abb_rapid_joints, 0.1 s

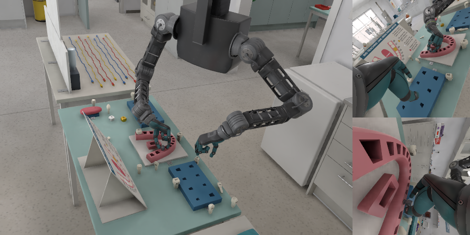R joints 3 22 -38 99 -105 55 41, 387 38 63, 56 59 -58, -74 67 -3, 17, tips 15 23 125, 15 67 126, 7 43 68, -10 41 62. L joints -5 59 -9 118 77 -61 -36, 419 280 170, 1 -1 -100, -51 86 -1, 28, tips 15 -17 124, 15 -77 125, 6 -44 74, -10 -40 66. Torso joints 465. Base. Camera 1443 750 1082, -71 -44 -55, -58 81 9
T_ROB_R: MoveAbsJ [2.9,21.9,-37.9,99.5,-104.9,55.4,40.9], vmax, fine, tool0;
T_ROB_R: g_MoveTo 16.8;
T_ROB_R: Set_thumb [14.9,23.4,124.8];
T_ROB_R: Set_index [14.9,67.0,125.8];
T_ROB_R: Set_middle [6.9,43.4,67.7];
T_ROB_R: Set_ring [-9.9,40.7,62.0];
T_ROB_L: MoveAbsJ [-5.1,58.8,-8.9,118.2,76.6,-61.0,-35.9], vmax, fine, tool0;
T_ROB_L: g_MoveTo 28.1;
T_ROB_L: Set_thumb [14.7,-17.0,124.3];
T_ROB_L: Set_index [14.9,-76.7,125.1];
T_ROB_L: Set_middle [6.0,-43.6,74.5];
T_ROB_L: Set_ring [-9.9,-40.1,65.9];
Set_torso [465.1];
Set_base [0.0,0.0,0.0];

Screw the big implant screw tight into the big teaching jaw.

T_ROB_R: MoveAbsJ [3.6,22.0,-38.3,99.8,-106.2,56.1,43.3], vmax, fine, tool0;
T_ROB_R: g_MoveTo 12.9;
T_ROB_R: Set_thumb [15.0,25.8,124.8];
T_ROB_R: Set_index [14.8,67.1,125.8];
T_ROB_R: Set_middle [5.9,41.4,71.7];
T_ROB_R: Set_ring [-9.9,40.0,65.0];
T_ROB_L: MoveAbsJ [-5.1,58.7,-9.0,118.2,76.6,-61.0,-36.0], vmax, fine, tool0;
T_ROB_L: g_MoveTo 28.4;
T_ROB_L: Set_thumb [14.9,-17.0,124.3];
T_ROB_L: Set_index [14.6,-76.1,125.1];
T_ROB_L: Set_middle [6.0,-43.6,74.6];
T_ROB_L: Set_ring [-9.9,-40.0,66.2];
